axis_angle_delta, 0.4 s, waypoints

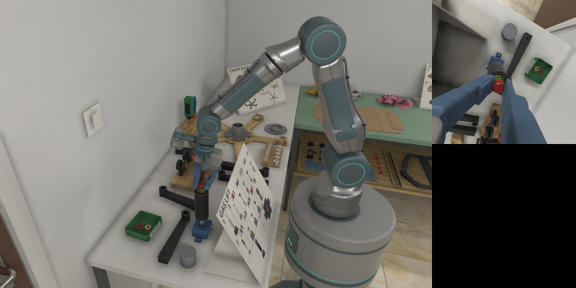R 503 -13 226, 15 -3 -99, 98 -16 15, 20. Base. Camera 446 853 908, 0 -86 -52, -100 -1 1

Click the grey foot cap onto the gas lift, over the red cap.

position: 0.2 0.0 0.0; rotation: -0.48 -0.87 0.02 0.2; gripper: 3.5
base: 0.0 -0.1 0.0
